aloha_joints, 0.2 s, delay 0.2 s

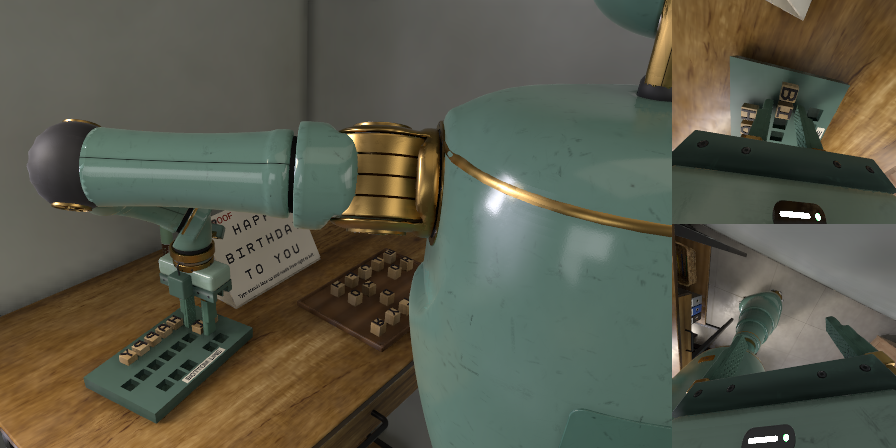R joints 4 140 3 137 152 -70 54, 272 -309 317, 0 0 -100, 0 -100 0, 110. L joints 63 94 -97 106 -116 65 -28, 270 522 34, 1 0 -100, -42 -91 0, 31. Torso joints 512. Base. Camera -517 249 643, 89 6 -46, 8 -100 3
[1.098, 1.644, -1.686, 1.856, -2.032, 1.132, -0.480, 0.28, 0.068, 2.450, 0.052, 2.390, 2.645, -1.214, 0.949, 1.00, 0.512, 0.000, 0.000, 0.000]

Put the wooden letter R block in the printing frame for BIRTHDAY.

[1.119, 1.686, -1.629, 1.920, -2.051, 1.228, -0.507, 0.28, 0.066, 2.450, 0.053, 2.389, 2.644, -1.214, 0.948, 1.00, 0.512, 0.000, 0.000, 0.000]
